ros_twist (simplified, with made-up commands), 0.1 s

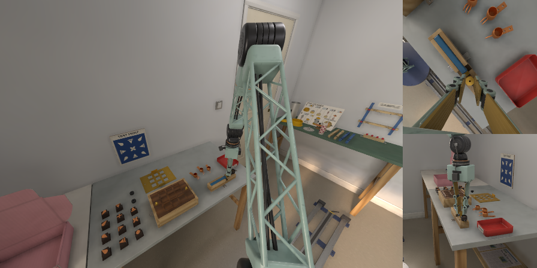R 563 -407 83, 0 0 -100, 71 -71 0, 24. Camera 56 161 801, 74 -48 -48, -54 -84 0

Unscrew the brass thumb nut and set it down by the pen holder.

twist: {linear: {x: 0.000, y: 0.000, z: 0.000}, angular: {x: 0.00, y: 0.00, z: 1.49}}
gripper: {position: 0.021}
